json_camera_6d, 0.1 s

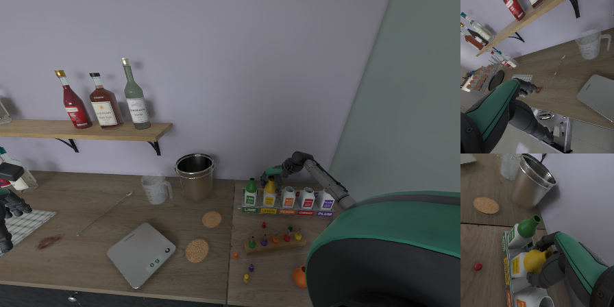R 190 162 771, 0 88 48, -73 -33 60, 46, tips 15 15 124, 24 76 125, 7 76 125, -10 40 64, -21 39 58. L -501 170 382, 0 88 48, 58 39 -71, 96, tips 15 12 123, 21 -106 124, 4 -106 125, -13 -107 122, -28 -104 102. Base. Head -36 29. Camera 656, 0 -87 -49
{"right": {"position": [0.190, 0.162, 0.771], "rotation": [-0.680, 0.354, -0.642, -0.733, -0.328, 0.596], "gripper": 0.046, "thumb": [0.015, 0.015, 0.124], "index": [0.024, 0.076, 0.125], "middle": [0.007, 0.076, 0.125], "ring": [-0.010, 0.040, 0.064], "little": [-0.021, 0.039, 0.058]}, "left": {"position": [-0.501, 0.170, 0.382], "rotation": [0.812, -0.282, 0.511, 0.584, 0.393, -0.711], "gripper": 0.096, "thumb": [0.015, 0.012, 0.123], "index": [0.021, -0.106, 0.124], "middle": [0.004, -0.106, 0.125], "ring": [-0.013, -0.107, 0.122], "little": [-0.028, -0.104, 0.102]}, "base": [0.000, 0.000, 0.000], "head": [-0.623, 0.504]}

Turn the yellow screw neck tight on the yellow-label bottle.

{"right": {"position": [0.190, 0.162, 0.770], "rotation": [-0.930, 0.177, -0.324, -0.369, -0.448, 0.814], "gripper": 0.031, "thumb": [0.017, 0.036, 0.121], "index": [0.023, 0.066, 0.124], "middle": [0.006, 0.064, 0.122], "ring": [-0.010, 0.040, 0.061], "little": [-0.020, 0.039, 0.056]}, "left": {"position": [-0.501, 0.170, 0.381], "rotation": [0.812, -0.282, 0.511, 0.584, 0.393, -0.711], "gripper": 0.096, "thumb": [0.015, 0.012, 0.123], "index": [0.021, -0.106, 0.124], "middle": [0.004, -0.106, 0.125], "ring": [-0.013, -0.107, 0.122], "little": [-0.028, -0.104, 0.102]}, "base": [0.000, 0.000, 0.000], "head": [-0.622, 0.504]}
